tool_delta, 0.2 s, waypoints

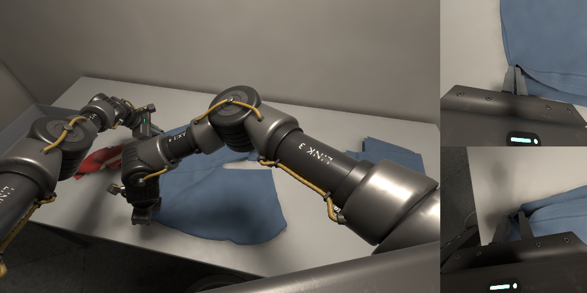R -235 660 242, -24 97 3, -1 -4 100, 22. L -252 653 585, 45 84 30, 11 28 -95, 2. Base. Head -10 52. Camera 692, 0 79 62, 100 0 0

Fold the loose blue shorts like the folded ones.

R508502479500499499500 L501500500501498500499 B500500500 E503497
